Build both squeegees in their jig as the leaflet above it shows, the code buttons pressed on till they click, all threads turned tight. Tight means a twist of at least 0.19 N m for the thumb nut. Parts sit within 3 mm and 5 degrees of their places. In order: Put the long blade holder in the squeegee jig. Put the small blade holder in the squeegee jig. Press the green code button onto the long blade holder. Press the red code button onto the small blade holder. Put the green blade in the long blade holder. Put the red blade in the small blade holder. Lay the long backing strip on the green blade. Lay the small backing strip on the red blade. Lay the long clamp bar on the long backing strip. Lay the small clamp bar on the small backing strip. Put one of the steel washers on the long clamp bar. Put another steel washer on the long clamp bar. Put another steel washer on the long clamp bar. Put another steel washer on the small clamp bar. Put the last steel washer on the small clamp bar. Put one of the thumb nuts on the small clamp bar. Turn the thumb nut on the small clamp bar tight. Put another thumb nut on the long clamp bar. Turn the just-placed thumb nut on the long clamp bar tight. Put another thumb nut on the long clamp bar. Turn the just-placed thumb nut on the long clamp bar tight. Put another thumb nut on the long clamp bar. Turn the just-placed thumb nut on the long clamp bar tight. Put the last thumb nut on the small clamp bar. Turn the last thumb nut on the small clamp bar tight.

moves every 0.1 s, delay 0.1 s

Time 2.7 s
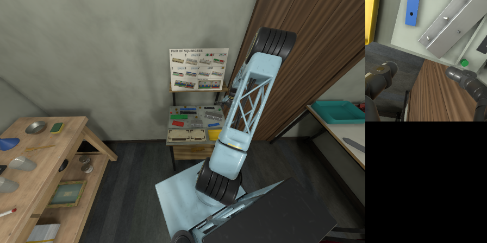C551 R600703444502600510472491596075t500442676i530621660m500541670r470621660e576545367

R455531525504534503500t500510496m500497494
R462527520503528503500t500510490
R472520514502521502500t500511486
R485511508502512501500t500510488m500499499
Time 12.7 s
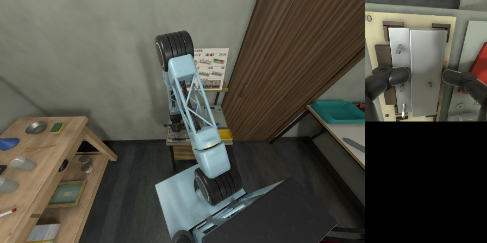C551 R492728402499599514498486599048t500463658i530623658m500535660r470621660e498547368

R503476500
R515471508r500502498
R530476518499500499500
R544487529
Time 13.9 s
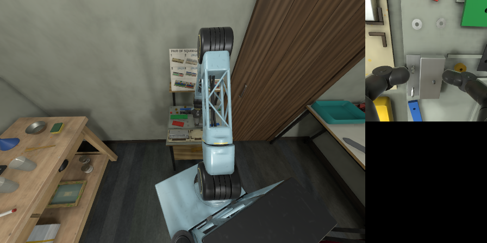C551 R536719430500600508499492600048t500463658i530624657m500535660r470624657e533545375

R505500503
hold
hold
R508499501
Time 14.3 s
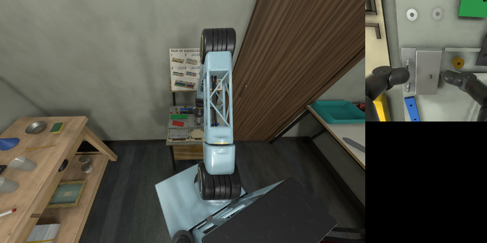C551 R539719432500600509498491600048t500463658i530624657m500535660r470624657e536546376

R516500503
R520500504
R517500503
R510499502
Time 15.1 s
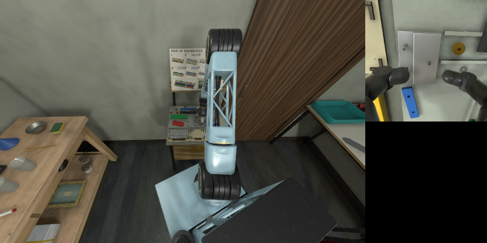C551 R546719433500600509498491600048t500463658i530624657m500535660r470624657e542546376

R499511501500501500500
R498520501
R499525501500501500500
R500521502
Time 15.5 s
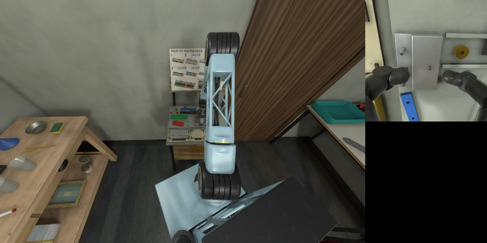C551 R546723434500600509499491600048t500463658i530624657m500535660r470624657e542549379

R500512501
hold
hold
R500500500t500501500m500498500
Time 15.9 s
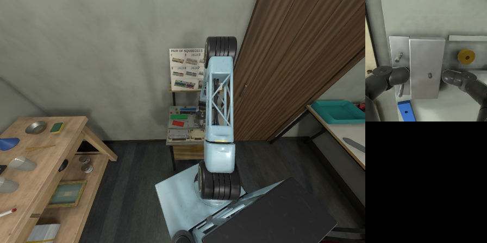C551 R546729434500600509500491600048t500463658i530624657m500535660r470624657e542554382

Rt500505500m500495500
Rt500508500m500492500
Rt500499500m500495500
Rt500501499i500498502m500495497r500498502
Ri500496503m500495497r500495504
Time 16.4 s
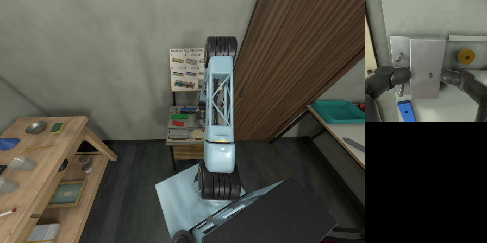C551 R546729434500600509500491600043t500465659i530624657m500532661r470624657e542554382

Rt500503498i500496504m500495498
R500500499i500495504
R500499499i500496504r500497503
R500498500i500496503r500497503
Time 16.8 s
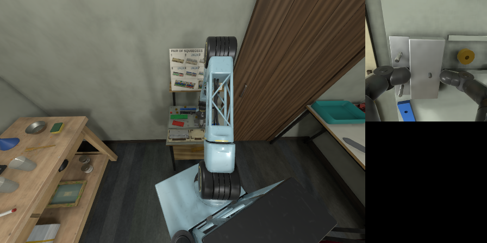C551 R546729434500600509500491600042t500465658i530620661m500531659r470619661e542554382

R500498500
R500498500t500504499m500494498r500501499
R500498500t500505499i500498501m500493498r500502499
Ri500497502m500492498r500501499
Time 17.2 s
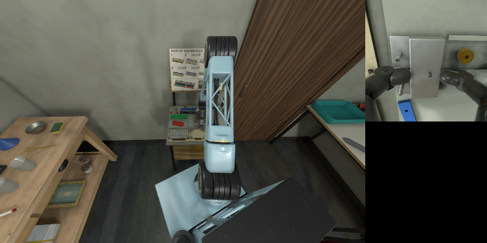C551 R546728434500600509500491600041t500465657i530616664m500530660r470617664e542553382

Rt500506499i500497502m500491497
R500499500t500506498i500497502m500489496r500498502
R500497500t500507498i500497502r500496503
R500493500i500497502m500488495
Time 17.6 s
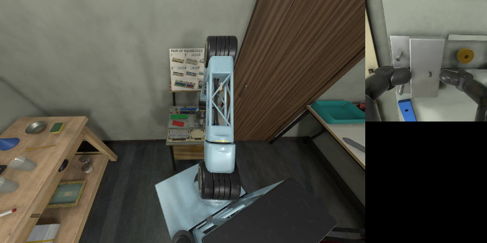C551 R546728434500600509500491600041t500466658i530613666m500530661r470618663e542553382

R500488499t500508497i500497502m500487495
R500483497t500509497i500497502m500486494r500497502
R500481495i500496502m500485494r500497502
R500486497t500510496i500496502r500496503
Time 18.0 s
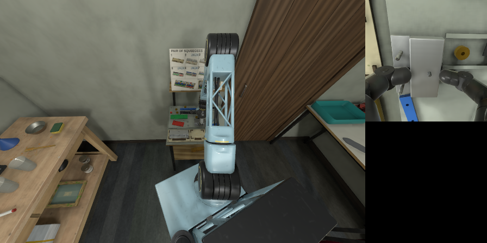C551 R546723434500600509500491600041t500466658i530610668m500530661r470614666e542550379

R500494499i500497502m500484493r500496503
Rt500511496i500497502m500483493
hold
R500499498t500512495i500497502m500482492
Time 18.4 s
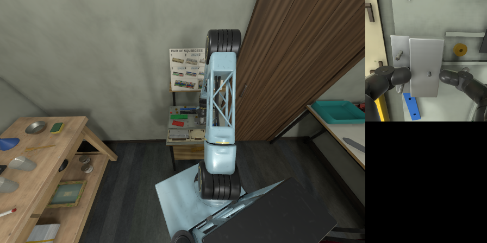C551 R546720433500600509500491600040t500466659i530606670m500530661r470609669e541547377

R499500490i500497502m500481491
R498501479
R493503465499500500500t500514494i500496502m500479490r500498501
R488506455499499500500
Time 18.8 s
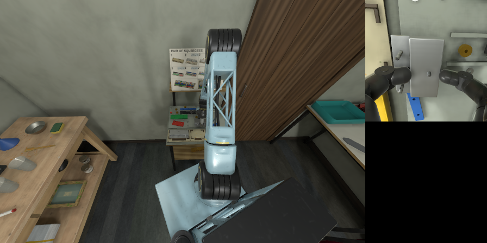C551 R545720429500600509500491600040t500466659i530602672m500530661r470609670e541546376

R484508452498498500500i500496502m500478490r500497501
R484508454t500515493i500497502m500477489r500496502
R487506465498499499500i500496502r500495503
R492504476r500493503
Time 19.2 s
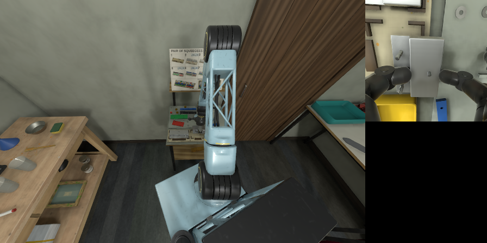C551 R540723410500600507498493600040t500466659i530599674m500530661r470605672e539543374

R496502488499499500500
hold
Ri500499501r500496502
hold
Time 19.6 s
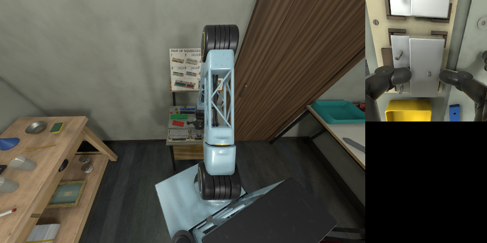C551 R538725404500600507497494600040t500466659i530596676m500530661r470598675e537543374

R499500500
R499502501499500500500
R499505502498500500500
hold
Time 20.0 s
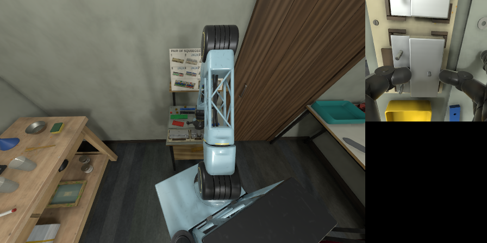C551 R538725404500600506497494600040t500466659i530595677m500530661r470594676e536543374

R500502500
hold
hold
R500501500
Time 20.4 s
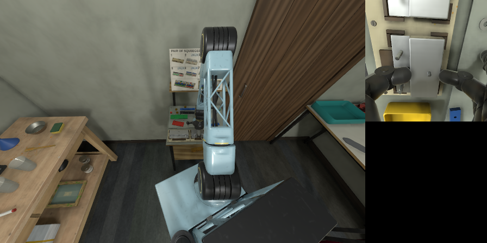C551 R537726404500600505497495600040t500466659i530595677m500530661r470594676e536545375

R500503500
hold
hold
hold
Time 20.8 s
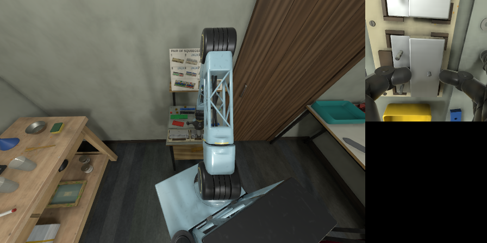C551 R538727404500600504497496600040t500466659i530595677m500530661r470594676e536545376

R500501500
hold
R500502500
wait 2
R500501500t500508497m500488495
R500500500t500501500m500499500
Rt500499500m500501500
hold
Rt500498500m500502500
Rt500498500m500502500
Rt500495501m500504500
Rt500497500i500513493r500514493
R500498500t500499499i500517491r500517491
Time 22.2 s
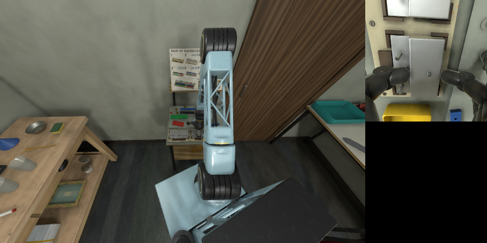C551 R538727404500600504497496600045t500464659i530595677m500532661r470594676e536545376

R500488499t500501499i500517490m500501499r500517490
R502479501500502500500t500503499i500519485m500499499r500520485
R514479514502510501500t500506499m500495499
R528487530504519502500t500509500m500492500
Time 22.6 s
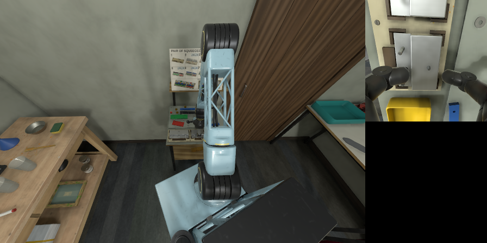C551 R538722405500600505499495600047t500463658i530615665m500534660r470618662e536542373

R539495541506526503500t500510500m500490500
R543500545506529504500t500506500m500490500r500501499
R543501546506529504500t500504500m500495500
R544502546507529505500m500496500
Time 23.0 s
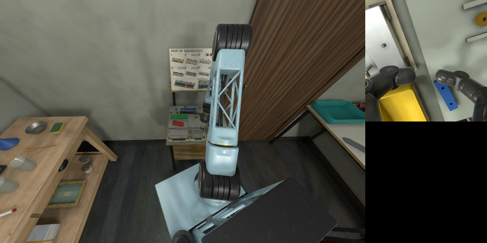C551 R554720422499599512536489593027t500472658i530619662m500523660r470625657e547542373

R544502546507529505500t500502500
R545502545507529506500t500503500m500498500
R544502547507529507500t500504500
R544502546507529507500t500501499i500505495m500497499r500499501
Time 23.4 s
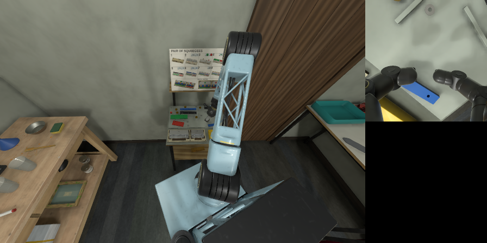C551 R572721441498598521571486569022t500475658i530619662m500520660r470625657e559548376

R544502546507529508500t500501499i500506495m500499500r500501500
R544502546507528508500
R543502544507527509500t500502500i500504497m500501500
R540502542507526509500i500503497
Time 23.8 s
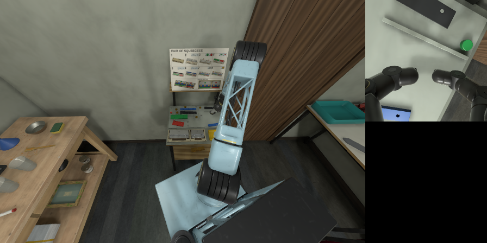C551 R590721460498595530594492534019t500476658i530623659m500519660r470625657e570557379

R531501533506520507500m500501500
R521501523504514505500
R510500511
hold
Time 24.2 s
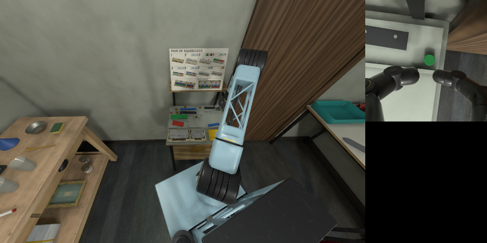C551 R602722472497593536600500508019t500478658i530625657m500520660r470623658e577565382

hold
R500499500501500500500
hold
R500500500
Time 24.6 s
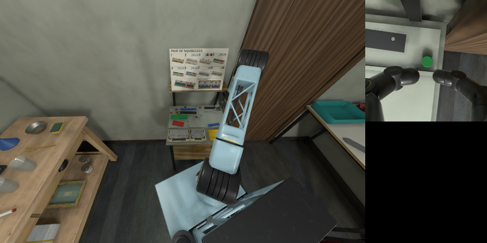C551 R602722473497593537600500507019t500478658i530625657m500520660r470623658e578566382

R499502500
R500509504
R501517508
R501520509
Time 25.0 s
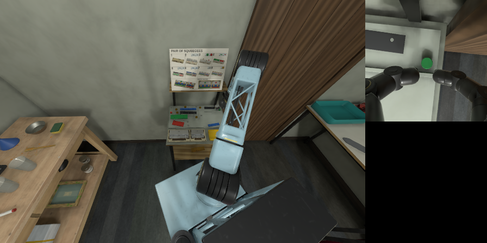C551 R602724474497593538600500507019t500478658i530625657m500520660r470623658e578567383

R500517507
R500509504
hold
R500500500
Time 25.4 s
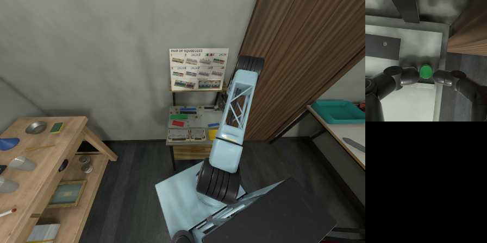C551 R602730476497593537600500507019t500478658i530625657m500520660r470623658e579573386

R500500499t500501500m500499500
Rt500505500m500495500
hold
Rm500495500
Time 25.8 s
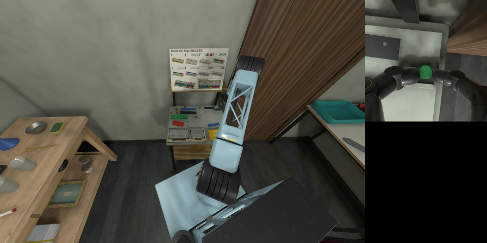C551 R602730476497593537600500507015t500480658i530625657m500518660r470623658e579573386

Rt500500499i500499501m500498499r500501499
Rt500502498i500495504m500495497r500499501
R500500500i500493506r500497503
R500496500t500503498i500493506m500495498r500496503
R500492500t500504498i500493506r500496503
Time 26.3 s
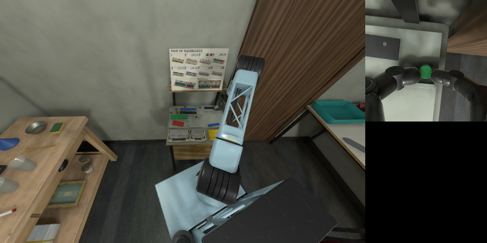C551 R602730476497593537600500507014t500480658i530621660m500517660r470622660e579573386

R500488498i500492506m500494497r500496503
R500486496m500493497r500492506
R500484495t500505498i500495503
R500483494t500506497i500494504m500492496r500492505
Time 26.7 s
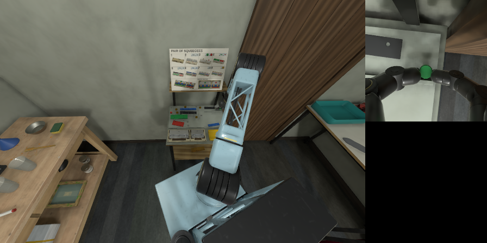C551 R602726476497593538600500507014t500480658i530612667m500517660r470616664e578570384

R500488496i500493504m500491496r500493504
Rt500507496i500492505m500490495r500493505
Ri500493504r500492505
Ri500493503r500493504
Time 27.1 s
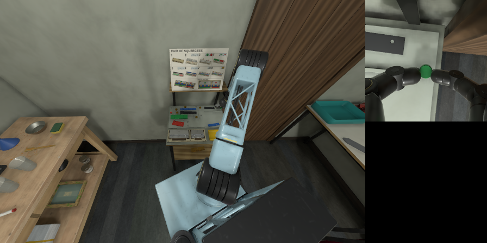C551 R603721474497593538600500507014t500480658i530605671m500517660r470607670e578566383

R498499498r500497501
R490499493500498500500i500496502r500498501
R480500486499496500500i500496502r500497501
R467500476499493499500
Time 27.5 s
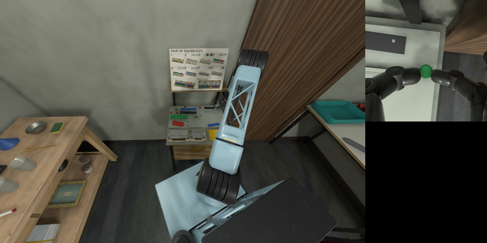C551 R602721474497593538600500508014t500480658i530598675m500517660r470601674e578565382

R456500469499491499500
R450499465499490500500r500497501
R449499464499490501500
R449499464499490501500
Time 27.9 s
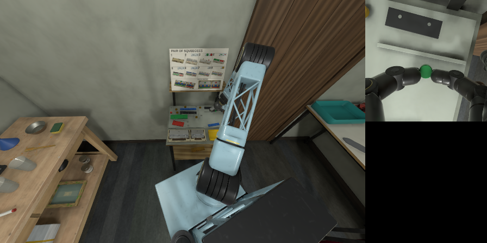C551 R585721462494593536598499520014t500480658i530595676m500517660r470597675e578558377

R449500464498489500500
R449500465499489500500
R448500465499489501500
R450499464499490501500
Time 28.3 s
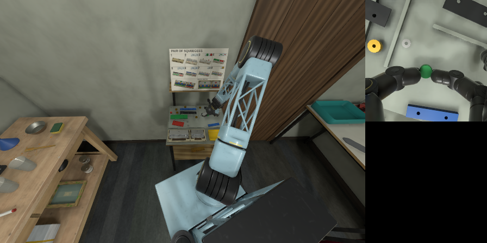C551 R563721447489594534594499534014t500480658i530595676m500517660r470595676e578552373

R449499464499490501500
R448500464499489501500
R450500464500489501500
R450500464500489501500
